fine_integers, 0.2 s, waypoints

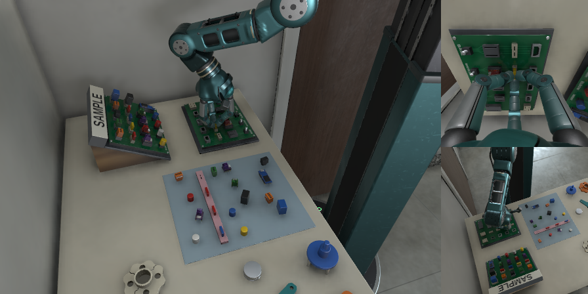R 339 -51 799, 2 -2 -100, 99 -16 2, 0, tips 0 -8 151, 8 5 151, -7 4 151. Base. Camera 275 686 1370, 5 -74 -67, -100 -6 0
33864,-5134,79899,23704,20200,-23,24,0,-823,15099,797,460,15118,-678,391,15087,0,0,0

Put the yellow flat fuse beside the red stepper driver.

33863,-5140,79945,23705,20192,-62,1819,100,1297,13746,-1726,-1424,12919,1548,-845,13446,9,0,-4
